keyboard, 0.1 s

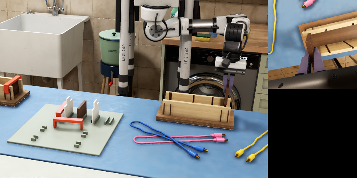R 371 580 1373, 0 100 0, -97 0 23, 9. Base. Camera 721, 1 39 92, 100 -2 0

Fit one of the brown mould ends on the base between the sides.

> f2 s1 x9
